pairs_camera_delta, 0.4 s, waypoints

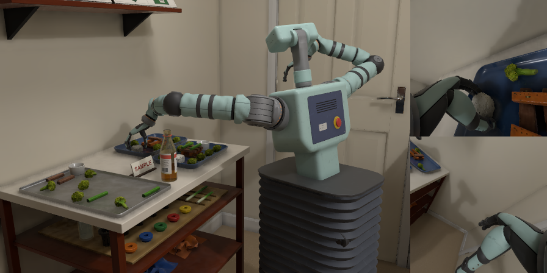R 428 -274 1971, 2 97 25, -67 -17 72, 81, tips 13 -10 103, 18 89 104, 3 90 105. L -299 48 1787, 2 97 25, 95 -10 29, 55, tips 13 -6 104, 20 -73 105, 6 -73 105. Base. Camera 508, -2 -97 -25

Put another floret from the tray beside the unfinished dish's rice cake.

R: position x=+0 y=+0 z=+0 rotation rx=+0.1 ry=+0.0 rz=+0.0 | L: position x=-7 y=-50 z=-47 grip=+1 thumb thumb_x=+0 thumb_y=+0 thumb_z=+0 index index_x=+0 index_y=+1 index_z=+0 middle middle_x=+0 middle_y=+0 middle_z=+0 | base forward=+0 left=+0 turn_left=+0.0
